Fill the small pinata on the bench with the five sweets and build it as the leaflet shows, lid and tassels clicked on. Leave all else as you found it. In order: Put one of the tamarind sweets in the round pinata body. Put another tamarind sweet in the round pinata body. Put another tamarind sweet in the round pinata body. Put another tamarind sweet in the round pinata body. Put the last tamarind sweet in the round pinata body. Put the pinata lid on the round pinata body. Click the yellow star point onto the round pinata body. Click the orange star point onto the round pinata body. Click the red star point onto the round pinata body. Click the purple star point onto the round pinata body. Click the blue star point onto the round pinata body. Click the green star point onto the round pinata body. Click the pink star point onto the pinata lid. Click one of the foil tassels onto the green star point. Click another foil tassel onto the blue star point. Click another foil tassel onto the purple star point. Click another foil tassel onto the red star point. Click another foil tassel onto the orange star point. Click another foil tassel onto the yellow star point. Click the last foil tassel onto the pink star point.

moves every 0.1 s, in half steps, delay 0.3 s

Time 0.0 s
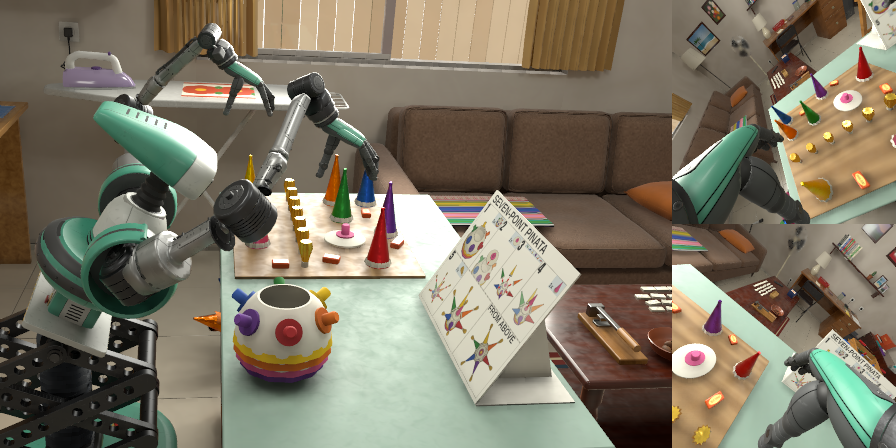C522 R514635661500600500598500521096t515488623i521606624m504606625r487607622l472604602e465633589 L448627757500600500402500479096t515512623i521394624m504394625r487393622l472396602e366637767

hold
R498494499 L498494499
R496482499e496488501 L496484499e494486500
R493468498499500498500e492474500 L493472498499500498500e489472499
R491456498e487458497 L491460498e483456499
R494452500e485452500 L493454498e482446497
R498444501502500499500e482444503 L496444499501500498500e482436495
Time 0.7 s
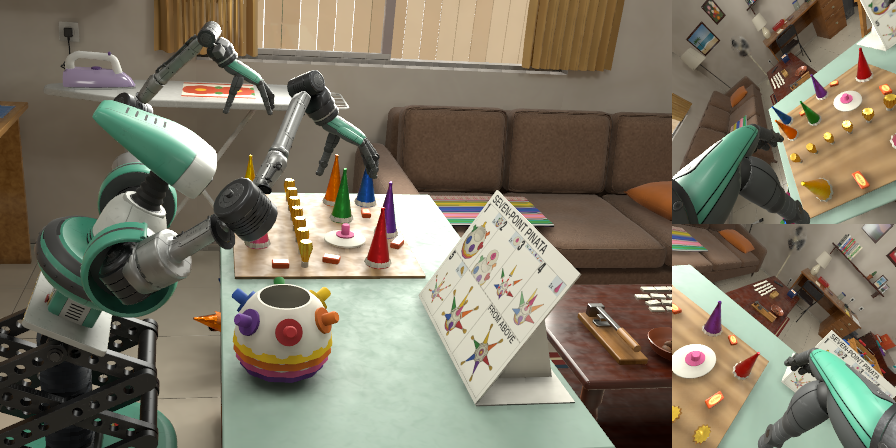C522 R514631661500600500598500520096t515488623i521606624m504606625r487607622l472604602e464630590 L448624757500600500402500479096t515512623i521394624m504394625r487393622l472396602e365634766

R500444500e480444503 L498442501e483434492
R500450500e482446503 L500450500e486438494
R500456500499500498500e484450500 L500456500e486442496
R500458500e484452500 L500458500e486444496
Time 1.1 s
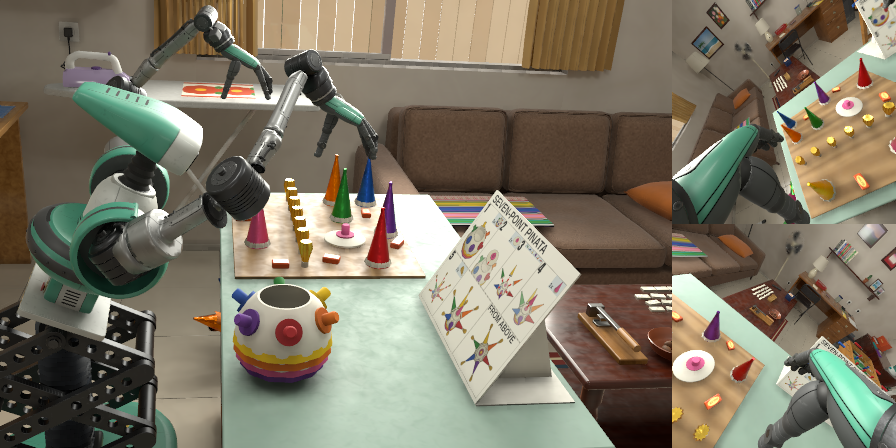C522 R513621661501600501598499521096t515488623i521606624m504606625r487607622l472604602e461622590 L446614757501600500402501480096t515512623i521394624m504394625r487393622l472396602e362625766

R500458500e486454502 L500460500e487446497
R500458500e484452502 L500458500e487444497
R500458500e484450502 L500456500e486442496
R500458500e484452502 L500458500e488444495
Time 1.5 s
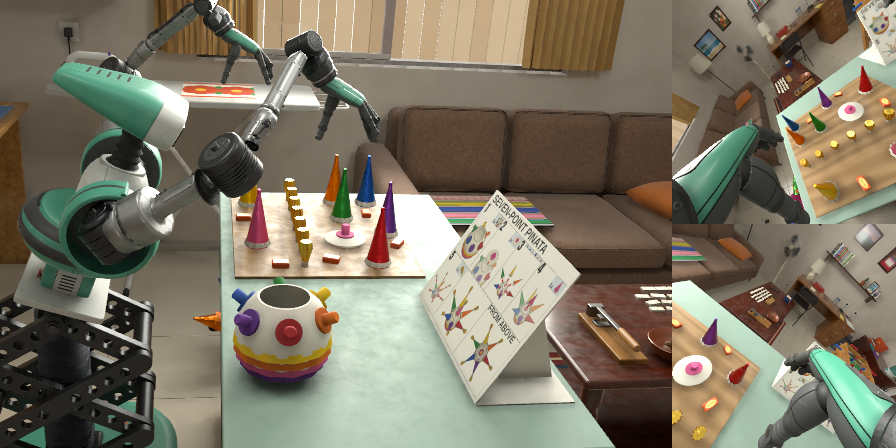C522 R513611661501600501598499521096t515488623i521606624m504606625r487607622l472604602e457609591 L446603757501600500402501480096t515512623i521394624m504394625r487393622l472396602e358609764

R500458500e485454504 L502458499e491446496
R502462499e487454504 L502460499500500500500e491448496
R502460499e485454504 L502458499e491446496
R500460500e485454506 L500460500e491446496
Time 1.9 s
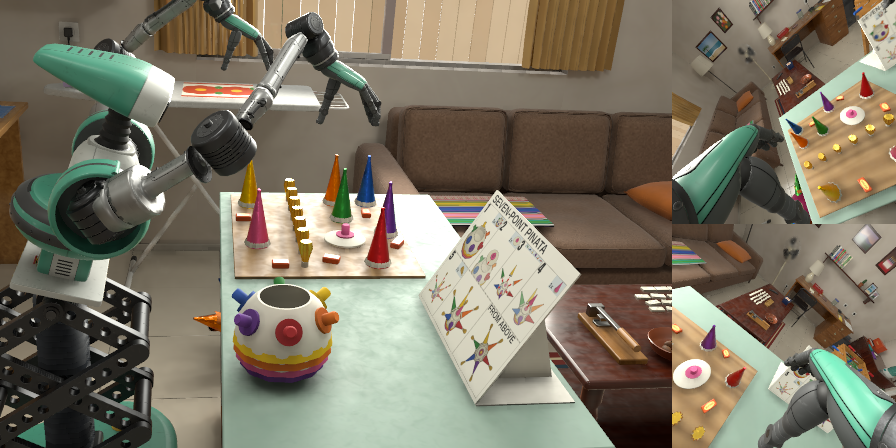C522 R513603661501600500598499521096t515488623i521606624m504606625r487607622l472604602e454601592 L446596757501600500402501480096t515512623i521394624m504394625r487393622l472396602e356600763

R500458500500500500500e486454508 L500460500e491446496
R502462499e487456506 L501462502500500500500e491448496
R502462499501500502500e487456506 L502460501e493448496
R502462499e488456508 L502460501e495448495
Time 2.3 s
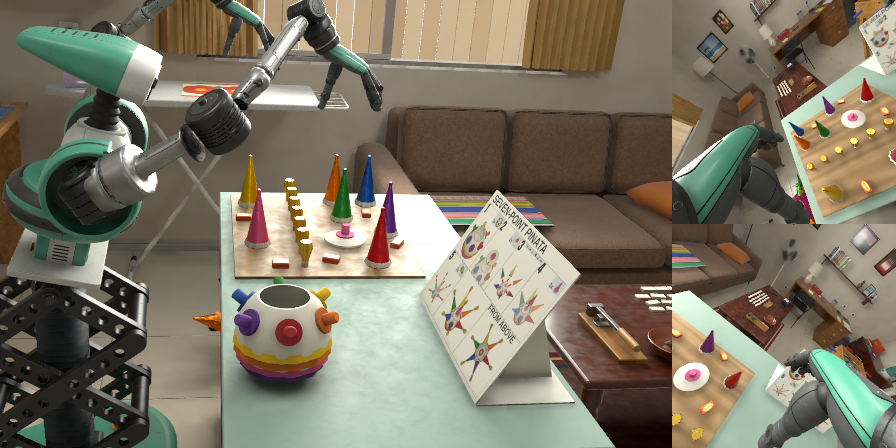C522 R513595661501600500598499521096t515488623i521606624m504606625r487607622l472604602e451591593 L447587757501600500402501480096t515512623i521394624m504394625r487393622l472396602e354589762

R502462501e488456508 L504460499500500500500e495450497
R502464501e488458508 L502464499e495450497
R502470499e489460505 L502468499e496454499
R502480499e492468500 L502478501500500500500e496462501
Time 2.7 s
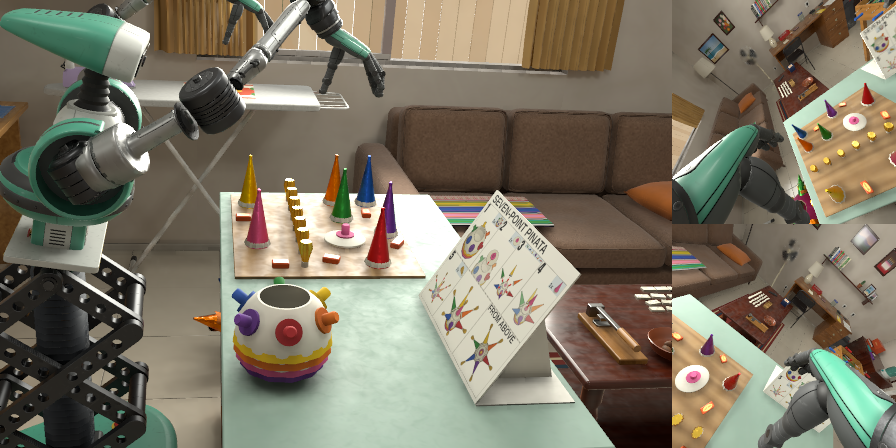C522 R513586661500600500598500521096t515488623i521606624m504606625r487607622l472604602e448580595 L447578757500600500402500480096t515512623i521394624m504394625r487393622l472396602e353575761

R504490501500500500500e496482501 L504488501e499478502
Le503492503
hold
R500498500 L500498500500500500500
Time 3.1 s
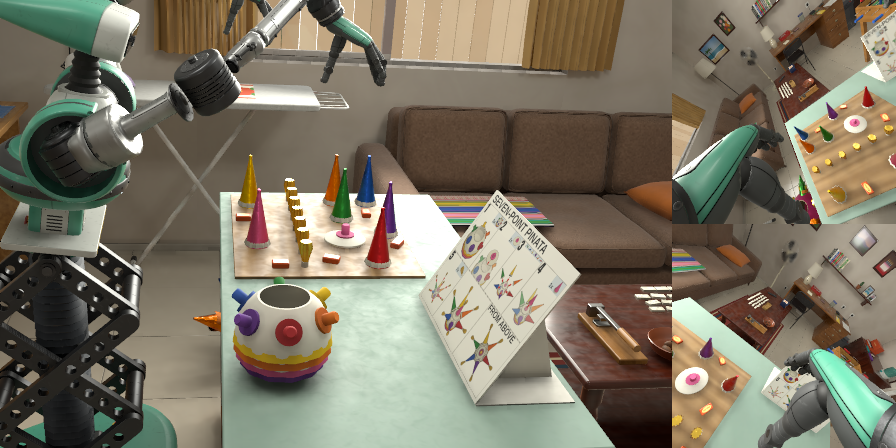C522 R514581661500600500598500521096t515488623i521606624m504606625r487607622l472604602e446573595 L448573757500600500402500480096t515512623i521394624m504394625r487393622l472396602e352567761

R499496498500500500500
R498496499
B500499497
B498497487
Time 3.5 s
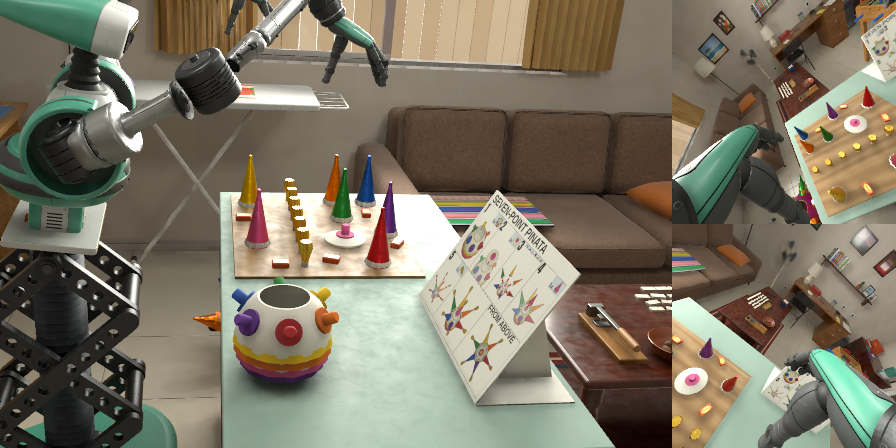C522 R515582661500600500598500521096t515488623i521606624m504606625r487607622l472604602e446573595 L448574757500600500402500480096t515512623i521394624m504394625r487393622l472396602e352568761

B496495472
B495492457
B494489445
B492487435
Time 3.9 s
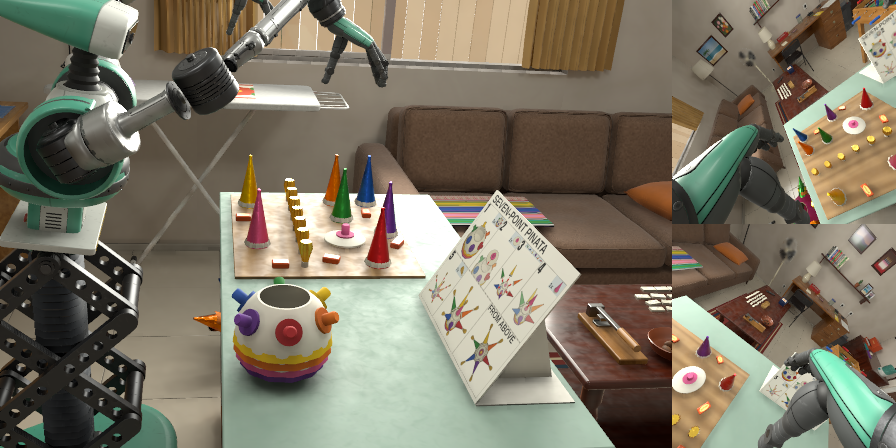C522 R514582655500600500599500517096t515488623i521606624m504606625r487607622l472604602e444573591 L452574753500600500401500483096t515512623i521394624m504394625r487393622l472396602e356568760

B491486428
B490486426
B490486427
B491487433
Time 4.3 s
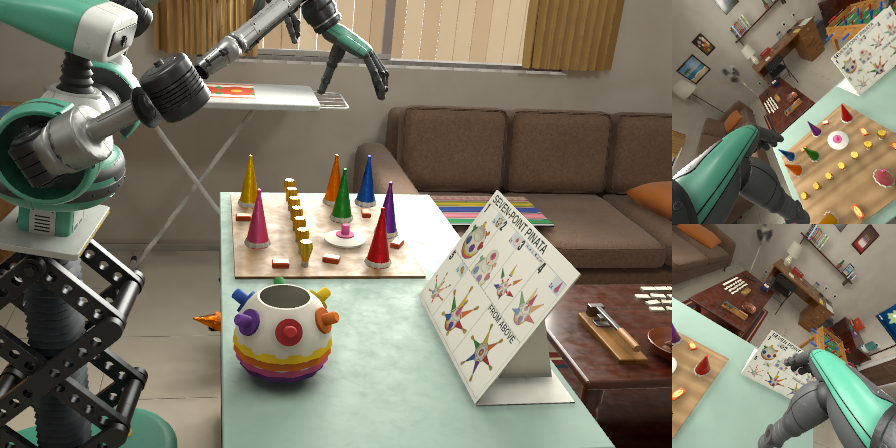C522 R511582621500600500600500499096t515488623i521606624m504606625r487607622l472604602e430573571 L468574729500600500400500501096t515512623i521394624m504394625r487393622l472396602e374568754

B493489442
B495491454
B497494468
B498497484
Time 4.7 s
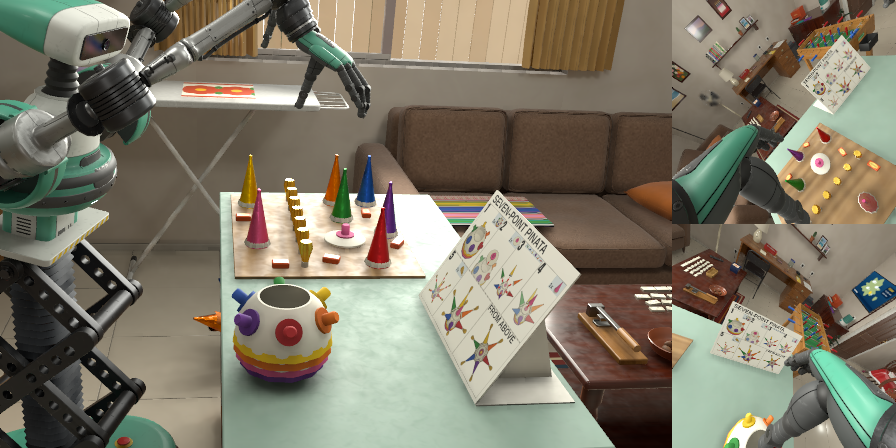C522 R500581586500600501598500480096t515488623i521606624m504606625r487607622l472604602e412573553 L478573701500600500402500520096t515512623i521394624m504394625r487393622l472396602e392568743

hold
hold
hold
hold
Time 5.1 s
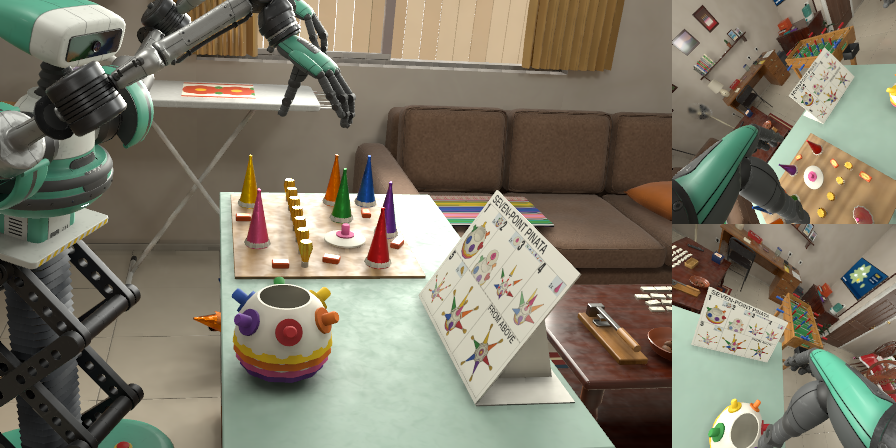C522 R496582576500600501597500474096t515488623i521606624m504606625r487607622l472604602e406573549 L481573691500600500404500526096t515512623i521394624m504394625r487393622l472396602e397568739

hold
R500500500
R502500506504500499500
R505504517512500499500
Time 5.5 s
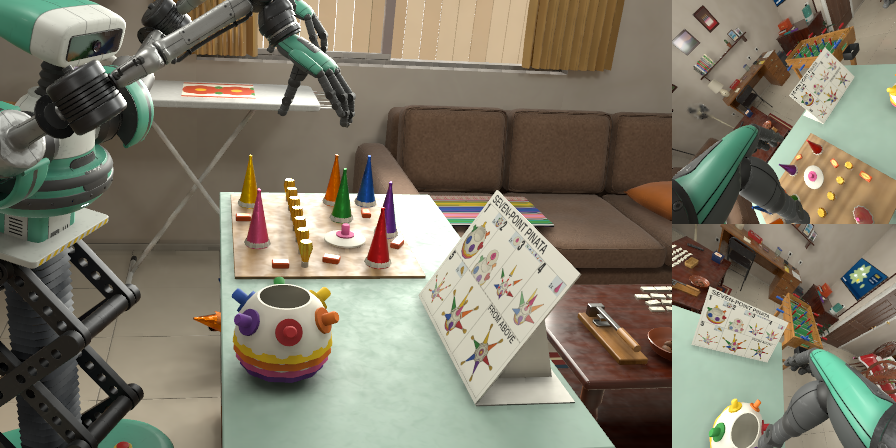C522 R496582577500600500597500474096t515488623i521606624m504606625r487607622l472604602e406573549 L481573692500600500404500526096t515512623i521394624m504394625r487393622l472396602e397568739

R508506529522498496500
R514508542532498495500e500510492
R515508554545500496500e502508491
R514504567555502497500e501514487
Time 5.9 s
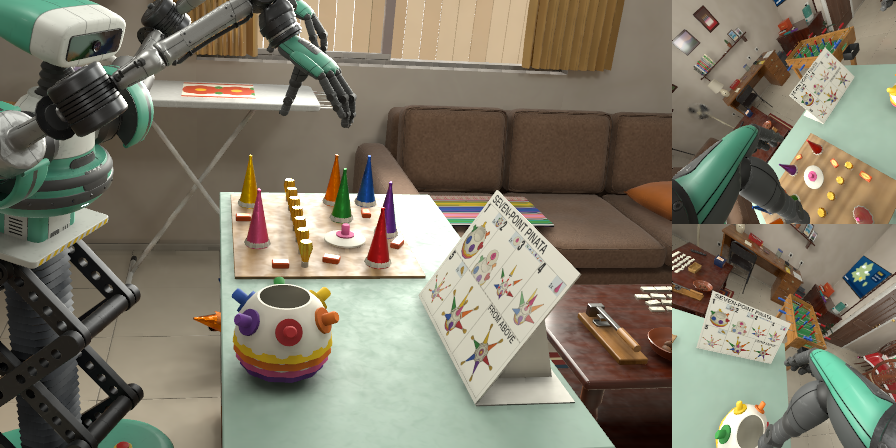C522 R497582580501600508597501474096t515488623i521606624m504606625r487607622l472604602e406575548 L481573692500600500403500526096t515512623i521394624m504394625r487393622l472396602e397568739

R513496577568504498500e506522484
R512484582579506501500e505530480
R510470582591508508500e507532481
R509452576602510515500e505530482
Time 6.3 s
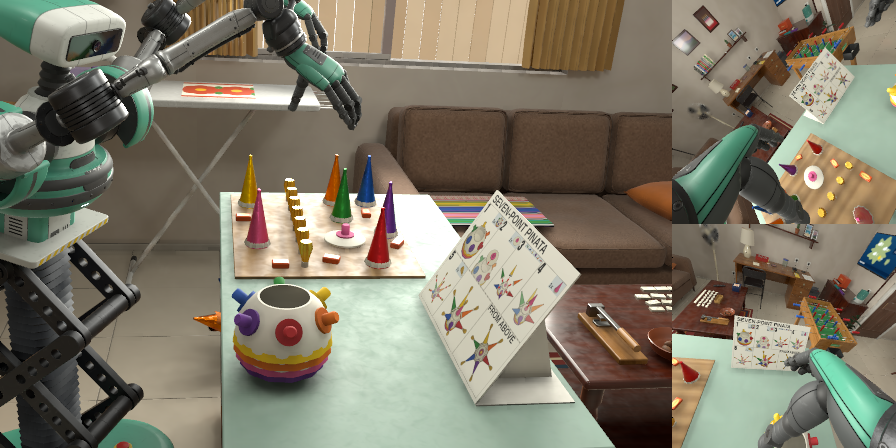C522 R500583593503592538597507475096t515488623i521606624m504606625r487607622l472604602e407576547 L481573692500600500403500526096t515512623i521394624m504394625r487393622l472396602e397568739

R508436566612514523500e504534478
R510420545621516531500e501536475
R515408517628518541500e503544474
R524404483635518552500e503546474
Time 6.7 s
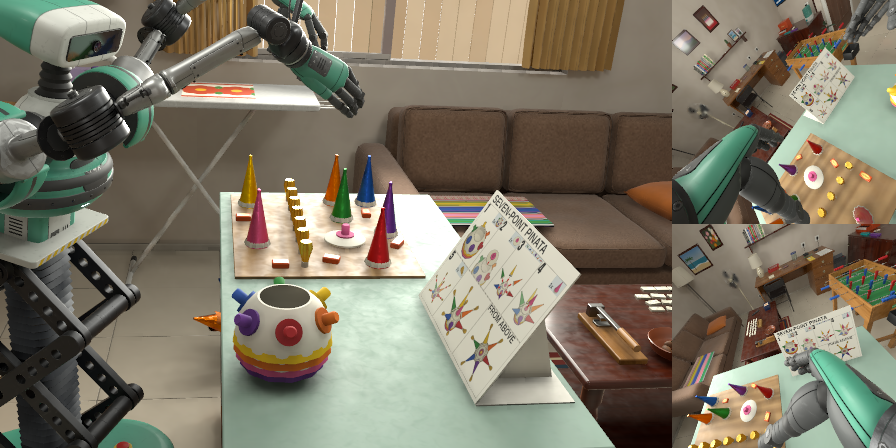C522 R503572613503540592592534482096t515488623i521606624m504606625r487607622l472604602e408584543 L481573692500600500403500526096t515512623i521394624m504394625r487393622l472396602e397568739

R535406447641516560500e497544474
R546428410644512570500e499548475
R556450381648510575500e497548476
R568490356651508580500e495550476
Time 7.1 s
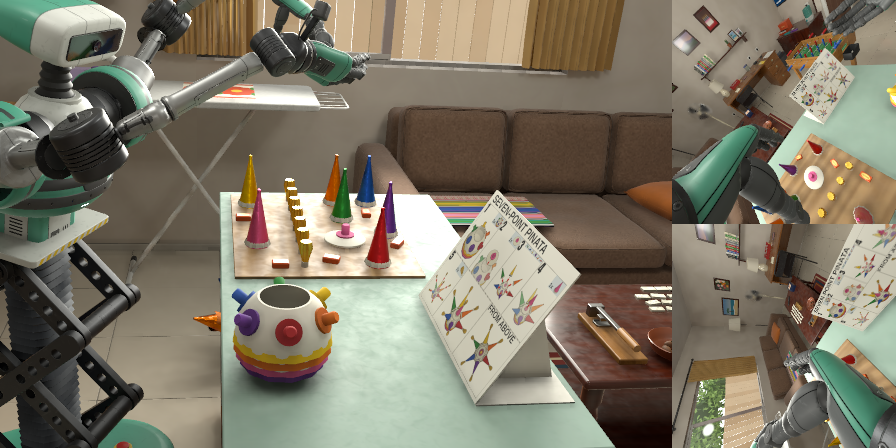C522 R508550611518453586573565521096t515488623i521606624m504606625r487607622l472604602e408592538 L481574692500600500404500526096t515512623i521394624m504394625r487393622l472396602e397568740

R571514343653508580500
R567544344654508577500
R557562353651510572500
R547576364641516567500
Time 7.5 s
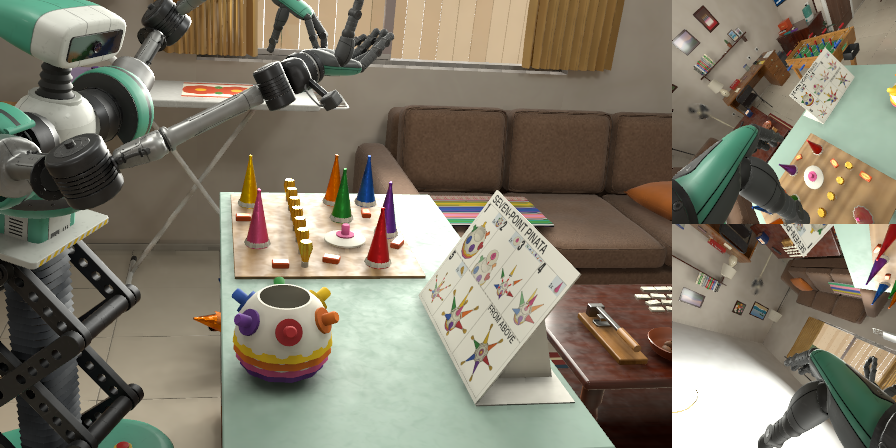C522 R521543585556419519546549574096t515488623i521606624m504606625r487607622l472604602e408599534 L481573692500600500404500526096t515512623i521394624m504394625r487393622l472396602e397568739

R534596368629522562500
R516618365620528560500
R496640358612534558500
R474650362601538557500
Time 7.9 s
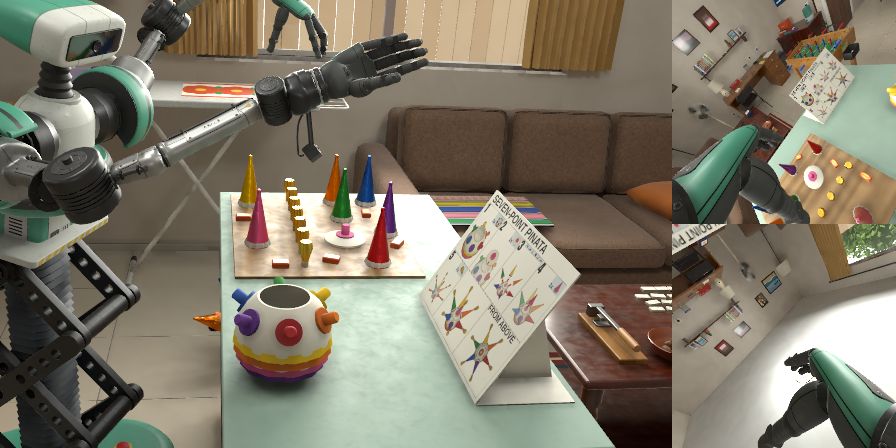C522 R534562549583486446549474583096t515488623i521606624m504606625r487607622l472604602e407605532 L481573692500600500403500526096t515512623i521394624m504394625r487393622l472396602e397568739

R454654374590540554500e483516476
R441644398583540552500e477512475
R432630419574538548500
R430610443566534544500
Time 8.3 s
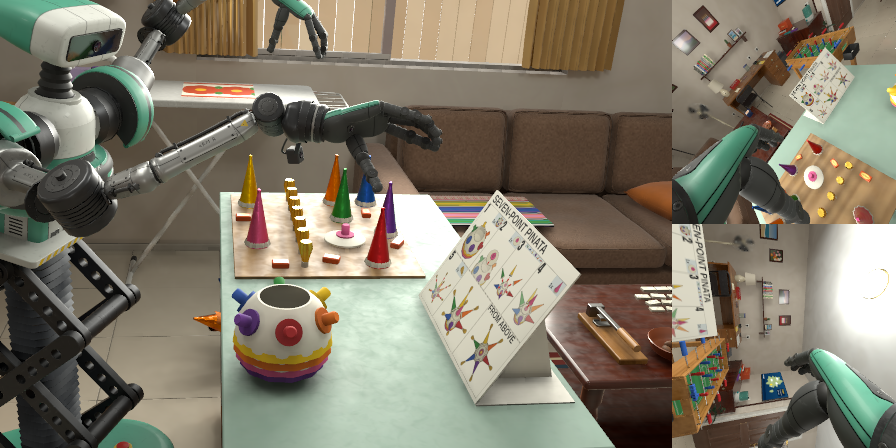C522 R529595521558560444581455537096t515488623i521606624m504606625r487607622l472604602e405610529 L481573692500600500403500526096t515512623i521394624m504394625r487393622l472396602e397568739

R430594459558530538500
R434576473551526534500
R443562481542520530500
R453544488534516524500
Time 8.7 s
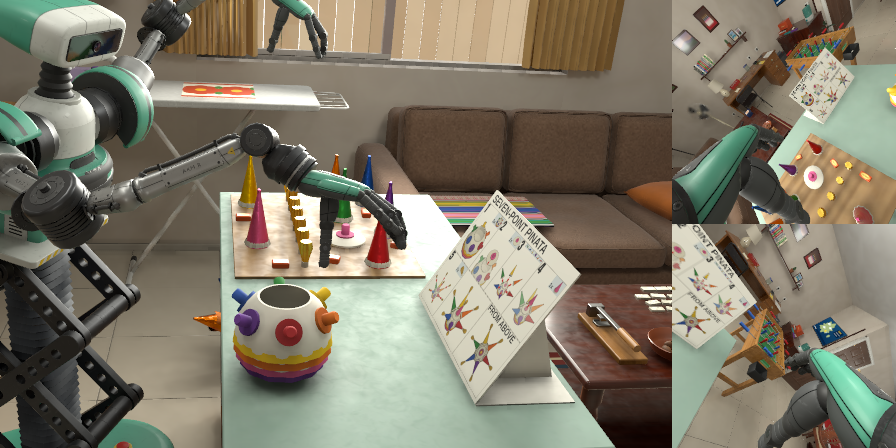C522 R513621509522593472597475496096t515488623i521606624m504606625r487607622l472604602e401613524 L481573692500600500403500526096t515512623i521394624m504394625r487393622l472396602e397568739

R463532494524512518500
R472520497516508514500
R485510498510506507500
R494504500e499494496
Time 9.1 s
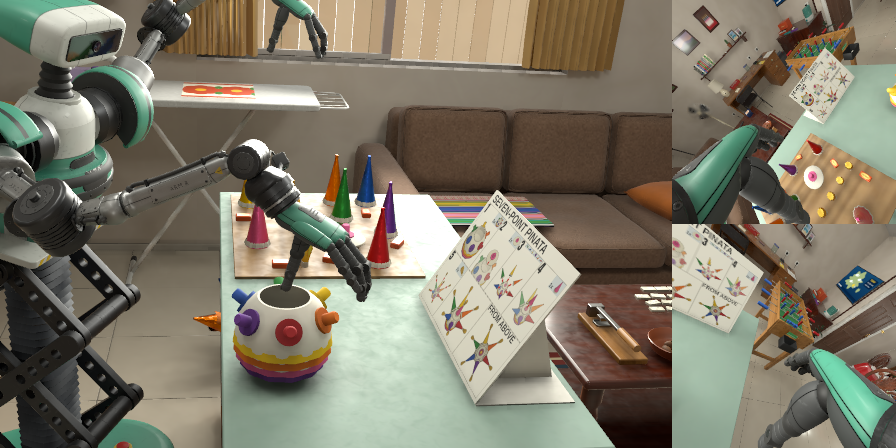C522 R502632507503600495598496480096t515488623i521606624m504606625r487607622l472604602e399615523 L481573692500600500403500526096t515512623i521394624m504394625r487393622l472396602e397568739

hold
hold
R500498500
hold
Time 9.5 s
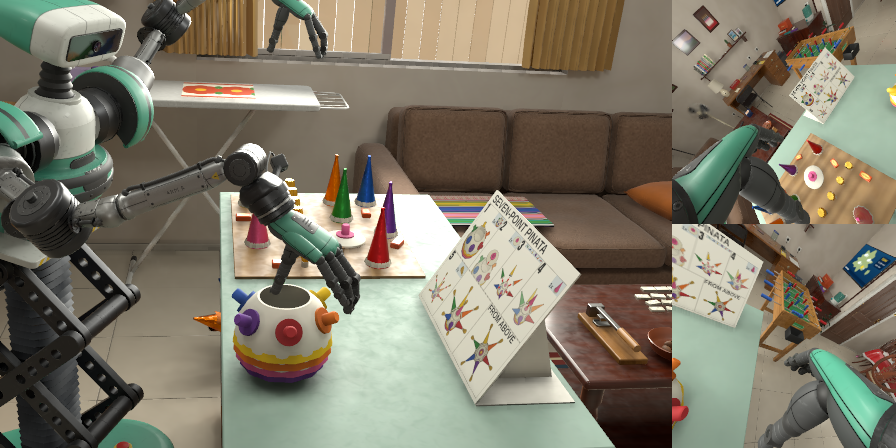C522 R499633507500600500597500477096t515488623i521606624m504606625r487607622l472604602e398614522 L481573692500600500403500526096t515512623i521394624m504394625r487393622l472396602e397568739

hold
hold
R498498499
hold
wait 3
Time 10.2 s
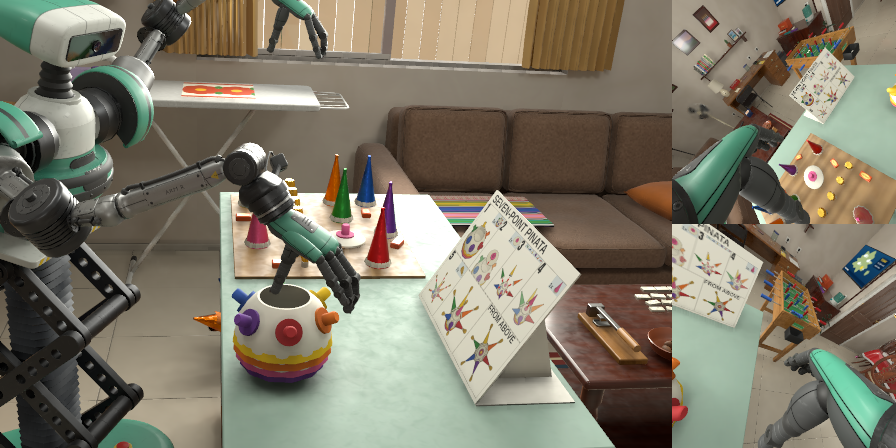C522 R499633506500600500597500477096t515488623i521606624m504606625r487607622l472604602e398614522 L481573692500600500403500526096t515512623i521394624m504394625r487393622l472396602e397568739

L503500510499498498500
L510498528495494497500
L518498557493488496500
R501498502 L526502586488482493500e487528522
L532512614485476492500e485540529
L538524635481472493500e491554534
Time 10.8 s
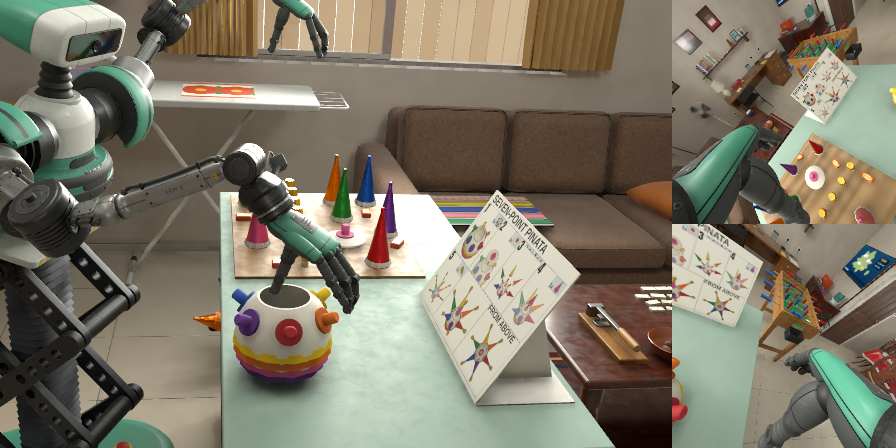C522 R499633506500600500597500477096t515488623i521606624m504606625r487607622l472604602e398614522 L482573696501600498403502523096t515512623i521394624m504394625r487393622l472396602e397570741

L541542648479468493500e493564535
L543566656480468495500e499572534
L547590653482468497500e508580529
L551616639484470500500e519586522
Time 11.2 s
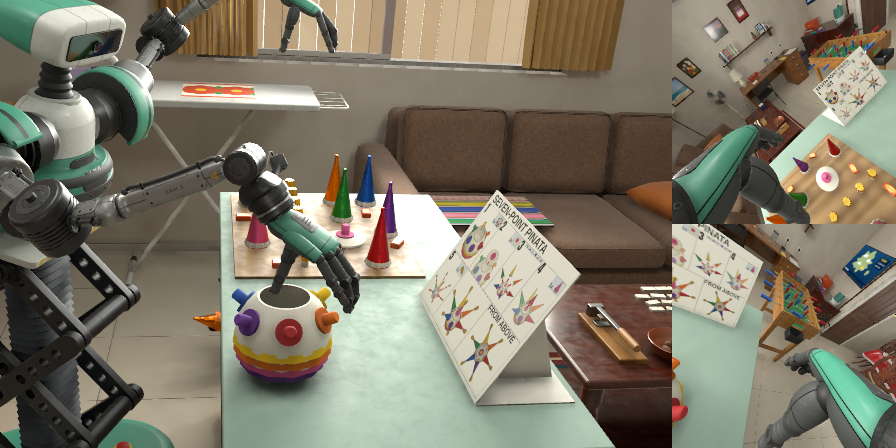C522 R499633506500600500597500477096t515488623i521606624m504606625r487607622l472604602e398614522 L489577720508599487401509505096t515512623i521394624m504394625r487393622l472396602e394581748

L557636615485474504500e530588512
L563650586490478509500e544586502
L569656553495484512500e556578491
L574652521501490512500e561570481
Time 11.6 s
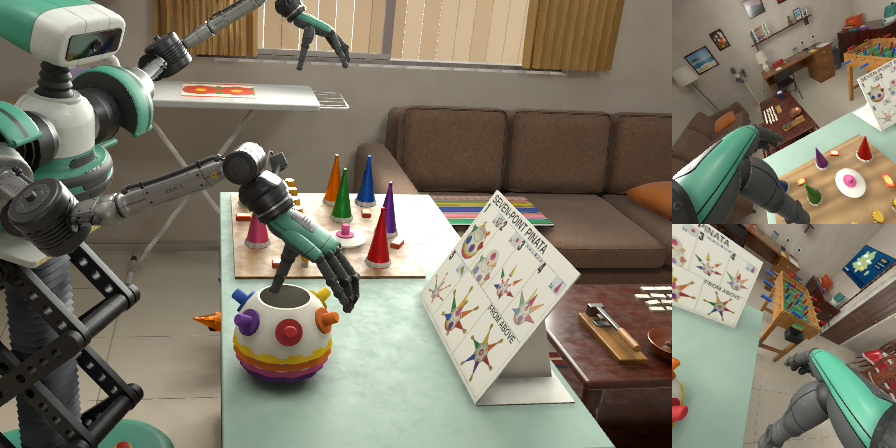C522 R499633507500600500597500477096t515488623i521606624m504606625r487607622l472604602e398614522 L499597749513596475402509482096t515512623i521394624m504394625r487393622l472396602e398598753

L576640491508496512500e567558471
L578616468513502511500e571540464
L576594454517504510500e569528458
L571568449521506507500e565514457
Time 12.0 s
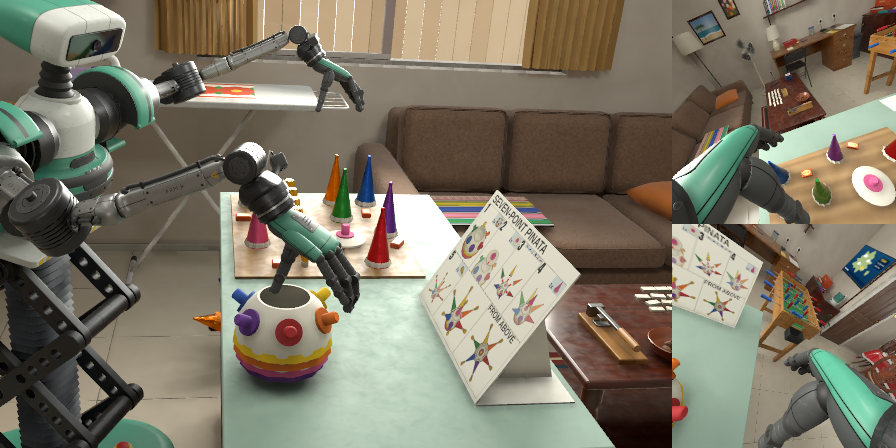C522 R499633507500600500597500477096t515488623i521606624m504606625r487607622l472604602e398614522 L511625759509596472404501473096t515512623i521394624m504394625r487393622l472396602e407610751

L564548447522508504500e559504457
L555528451521508502500e551498459
L545514459521508500500e540494466
L535506469518506499500
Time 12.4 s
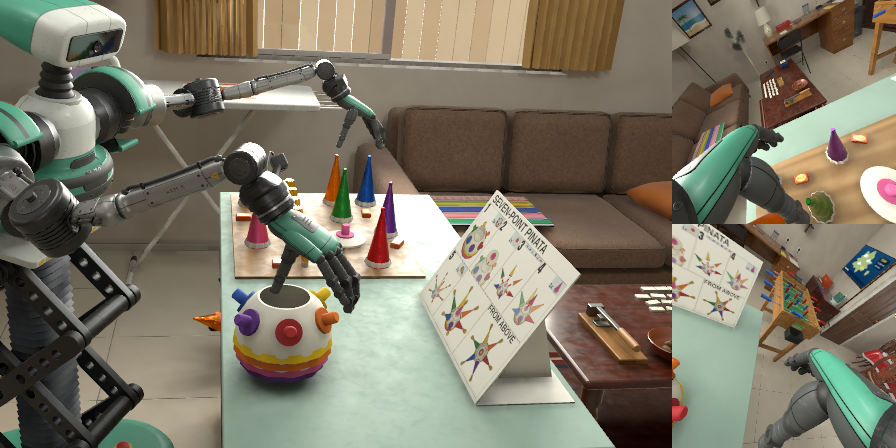C522 R500633506500600500597500477096t515488623i521606624m504606625r487607622l472604602e398614522 L528646750500599484403496477096t515512623i521394624m504394625r487393622l472396602e424617740

L525500478514504498500
L515498487
hold
hold
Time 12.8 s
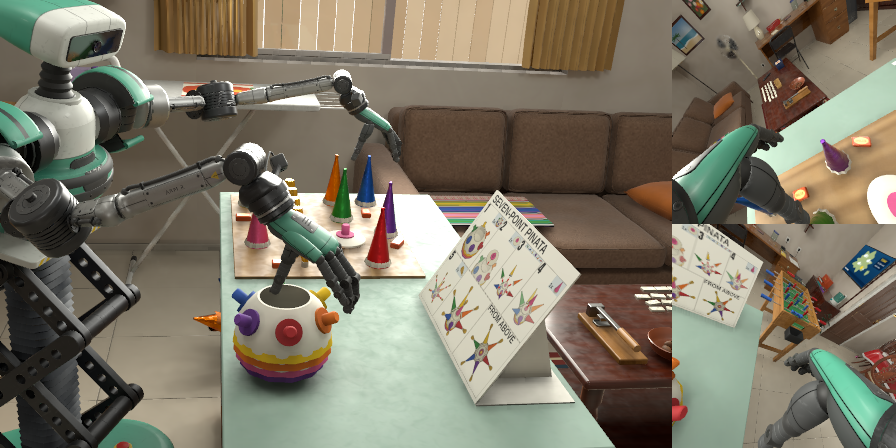C522 R499633506500600500597500477096t515488623i521606624m504606625r487607622l472604602e398615522 L537650742499600497402498481096t515512623i521394624m504394625r487393622l472396602e431616734

hold
hold
Li501500500r500508501l500501501
Li502500500m501500500r500538496l502520507
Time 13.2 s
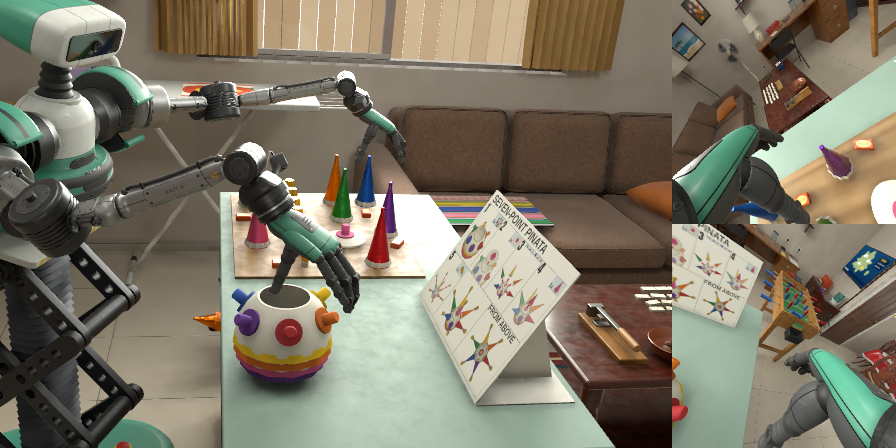C522 R499633506500600500597500477096t515488623i521606624m504606625r487607622l472604602e398614522 L538649741499600499402499482096t515512623i521394624m504394625r487393622l472396602e432616733

Lm502500500r502563471l505552499
Li502500500r502555450l507563472
Lr502529451l505543453
Lr501506471l502516460
Ll500500483
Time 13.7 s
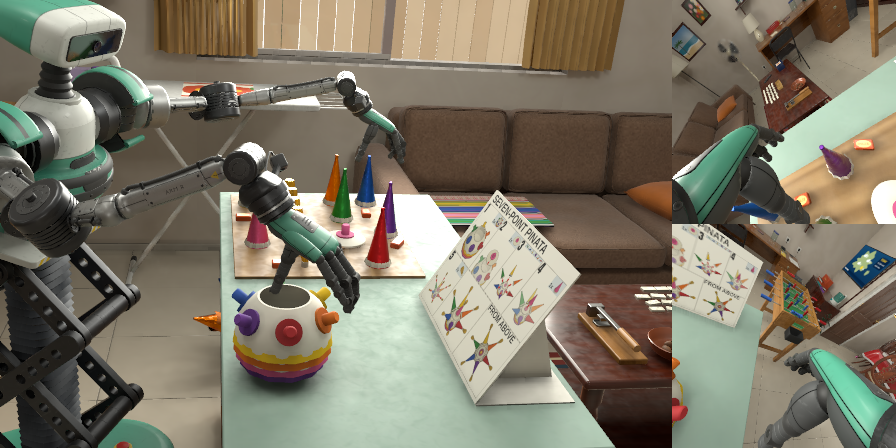C522 R499633506500600500597500477096t515488623i521606624m504606625r487607622l472604602e398614522 L539649741499600499402499482096t515512623i523394624m505394625r488445608l475432608e432616733

Lr501499497l501500497
L502500501t500495501i500509501m500506500r500500498l501499497
L508504508502502499500t500489501i500514501m500511500r500500499
L517516522501502498500t500489501i500514500m500512500
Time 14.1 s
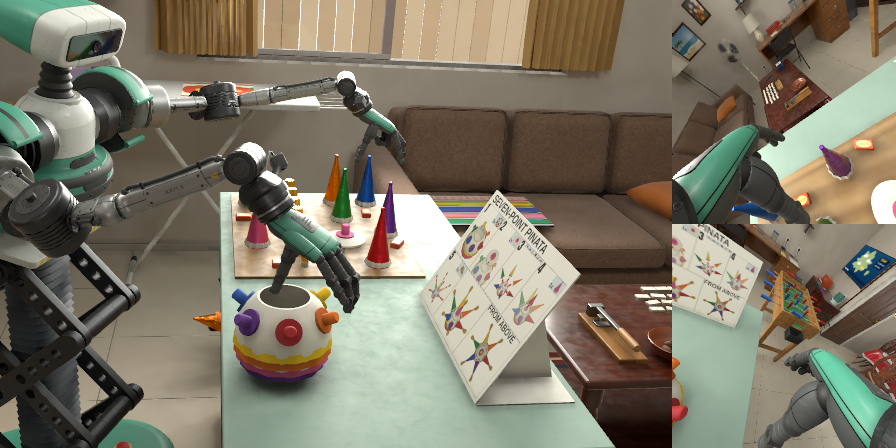C522 R499633506500600500597500477096t515488623i521606624m504606625r487607622l472604602e398614522 L538649741499600499402499482096t515512623i524395624m506394625r490460567l478461563e432616733

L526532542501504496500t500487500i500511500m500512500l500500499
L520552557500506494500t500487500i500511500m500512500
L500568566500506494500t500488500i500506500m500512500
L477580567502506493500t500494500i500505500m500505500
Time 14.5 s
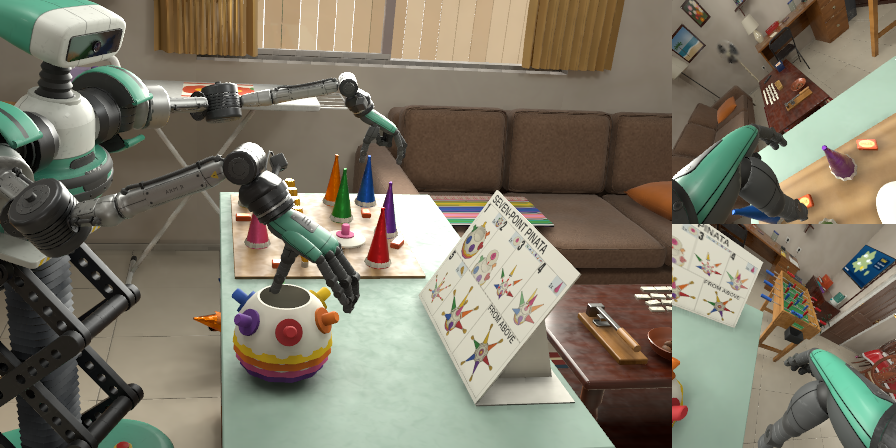C522 R499633506500600500597500477096t515488623i521606624m504606625r487607622l472604602e398615522 L541652745500600500401500483079t515502624i524409625m506405625r490460566l479461560e435616729

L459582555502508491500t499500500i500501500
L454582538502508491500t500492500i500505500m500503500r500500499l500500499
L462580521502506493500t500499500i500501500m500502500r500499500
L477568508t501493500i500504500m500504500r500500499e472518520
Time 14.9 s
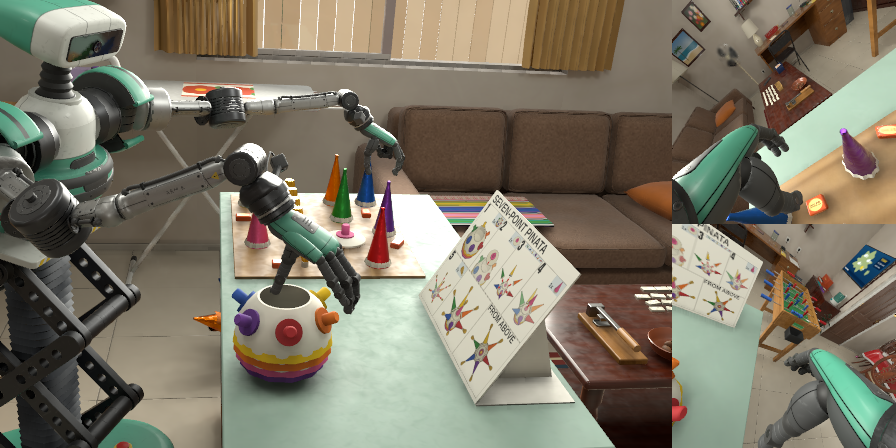C522 R500633506500600500597500477096t515488623i521606624m504606625r487607622l472604602e398615522 L540666757504600500401504488057t515490624i524418625m506416625r490460566l479461560e432622732

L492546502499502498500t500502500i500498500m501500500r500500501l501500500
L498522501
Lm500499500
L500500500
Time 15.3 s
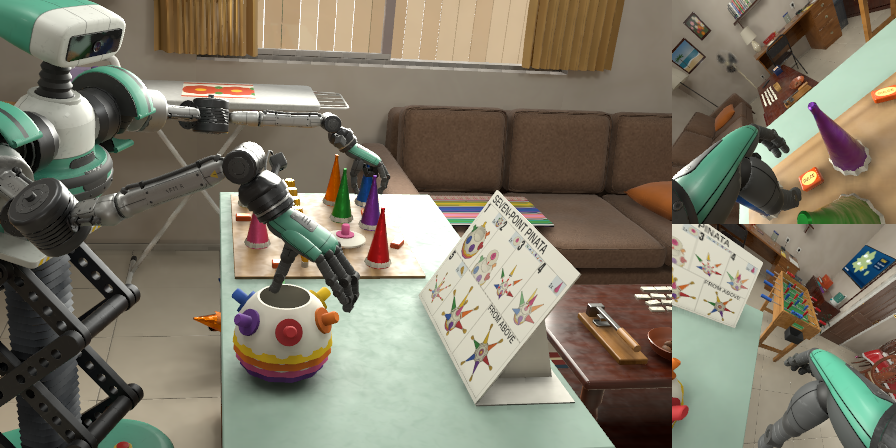C522 R499633507500600500597500477096t515488623i521606624m504606625r487607622l472604602e398615522 L534681761508600501401508492052t515486624i524420625m506418625r490460566l478461559e425626737

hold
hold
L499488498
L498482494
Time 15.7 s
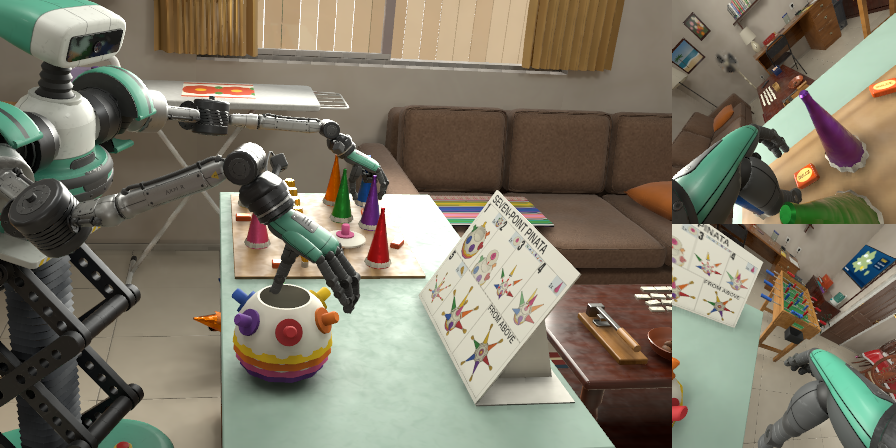C522 R499633506500600500597500477096t515488623i521606624m504606625r487607622l472604602e398615522 L534684761508600501401508492054t515488624i524419625m506418625r490460566l479461559e426627737

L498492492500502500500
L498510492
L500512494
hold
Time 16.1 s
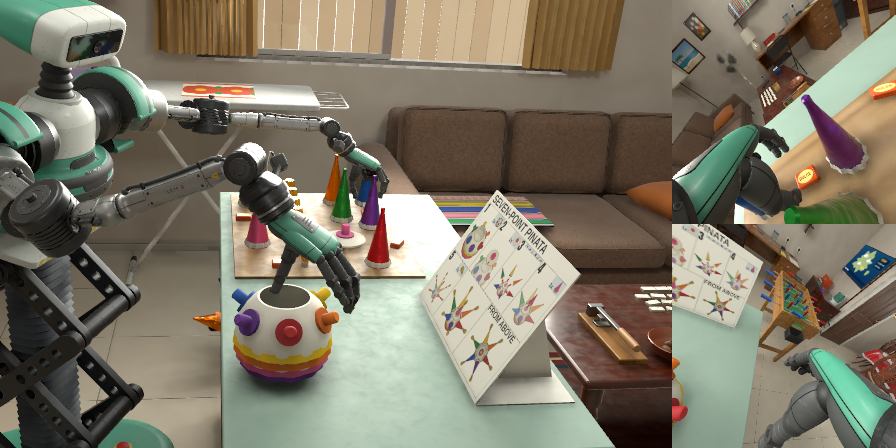C522 R499633506500600500597500477096t515488623i521606624m504606625r487607622l472604602e398615522 L534681761509600501401509492054t515488624i524419625m506418625r490460566l479461559e425627738

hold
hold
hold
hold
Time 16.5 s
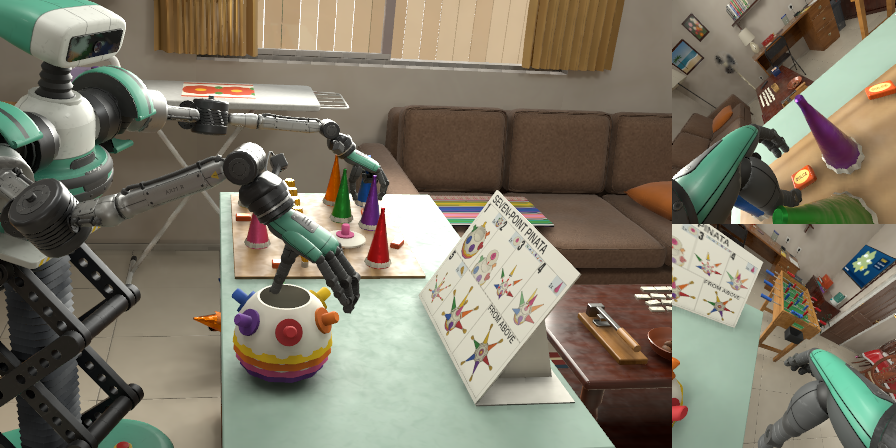C522 R499633506500600500597500477096t515488623i521606624m504606625r487607622l472604602e398615522 L533683760508600501401508493054t515488624i524419625m506418625r490460566l479461559e425627738

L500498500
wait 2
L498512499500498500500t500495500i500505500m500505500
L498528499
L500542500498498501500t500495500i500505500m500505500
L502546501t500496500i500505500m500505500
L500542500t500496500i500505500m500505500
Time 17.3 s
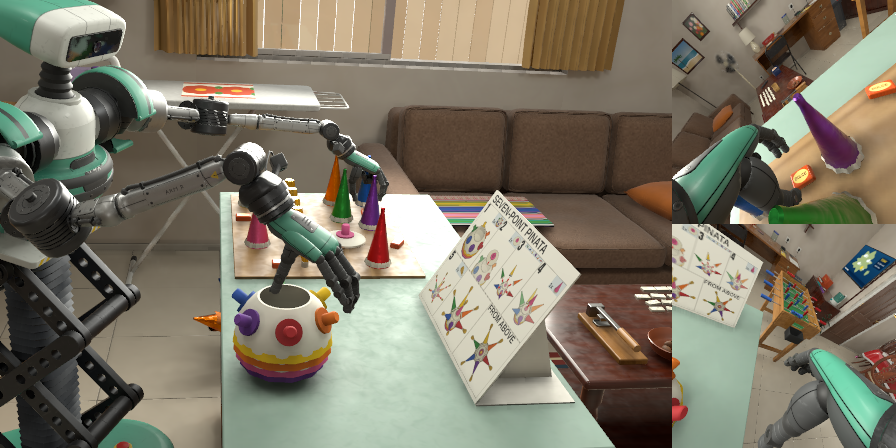C522 R499633506500600500597500477096t515488623i521606624m504606625r487607622l472604602e398615522 L533686759508600501401508492048t515485624i524422625m506422625r490460566l479461559e425628737

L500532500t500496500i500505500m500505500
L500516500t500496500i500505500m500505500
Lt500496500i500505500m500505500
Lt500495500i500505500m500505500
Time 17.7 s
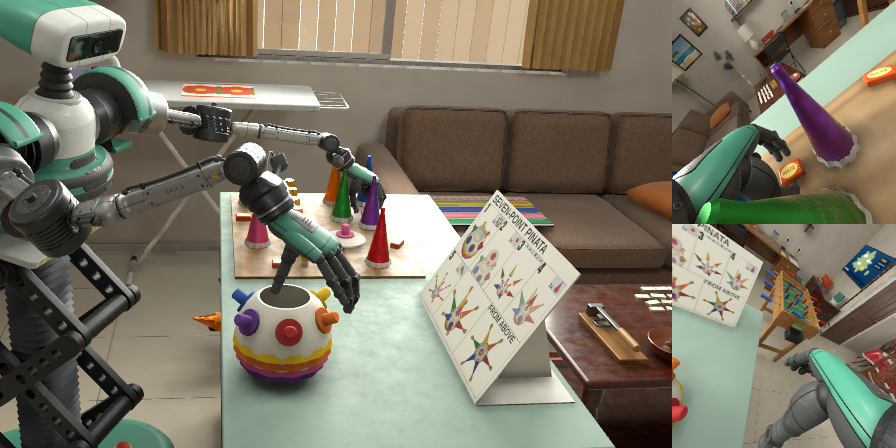C522 R499633506500600500597500477096t515488623i521606624m504606625r487607622l472604602e398615522 L533694759508600500401508492037t515480624i524428625m506428625r490460566l479461559e427632734

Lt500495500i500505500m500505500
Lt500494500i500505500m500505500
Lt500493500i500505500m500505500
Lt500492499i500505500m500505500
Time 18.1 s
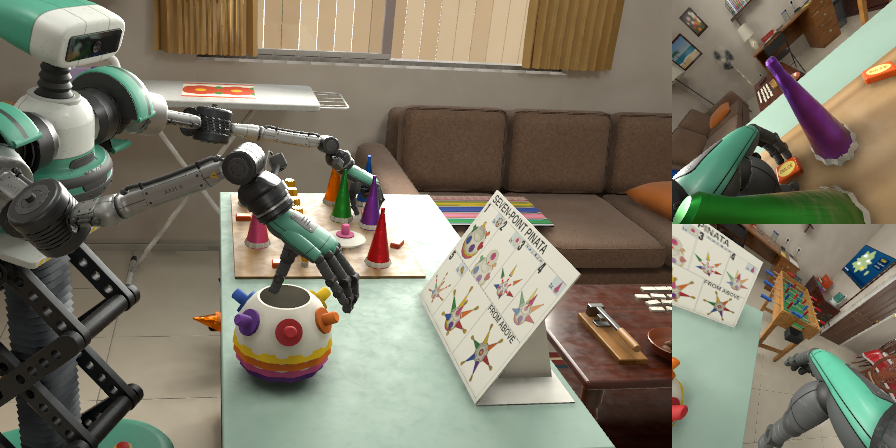C522 R499633506500600500597500477096t515488623i521606624m504606625r487607622l472604602e398615522 L533695759508600500401508491030t515479625i524434625m506433625r490460566l479461559e427632734

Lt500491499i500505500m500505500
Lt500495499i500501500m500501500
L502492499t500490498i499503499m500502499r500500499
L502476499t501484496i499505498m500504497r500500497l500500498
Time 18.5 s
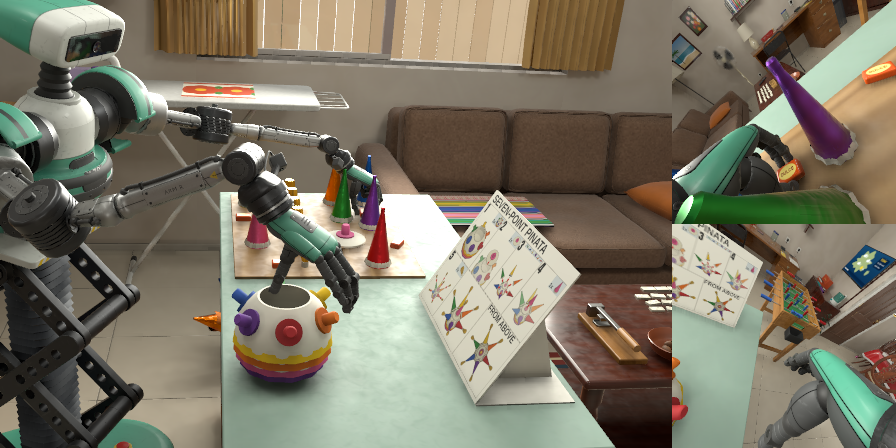C522 R499633506500600500597500477096t515488623i521606624m504606625r487607622l472604602e398615522 L533694759508600500401508491023t515477625i524439626m506439626r490460566l479461559e427632734

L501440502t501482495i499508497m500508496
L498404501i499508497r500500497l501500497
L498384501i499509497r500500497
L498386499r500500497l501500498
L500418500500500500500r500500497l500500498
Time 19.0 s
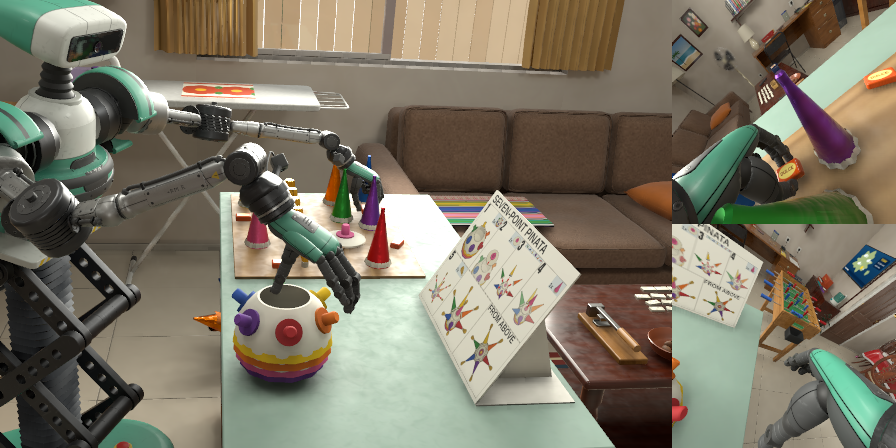C522 R500633507500600500597500477096t515488623i521606624m504606625r487607622l472604602e398615522 L534687759508600500401508491021t515474625i524438625m506438625r490460564l479461558e425628737

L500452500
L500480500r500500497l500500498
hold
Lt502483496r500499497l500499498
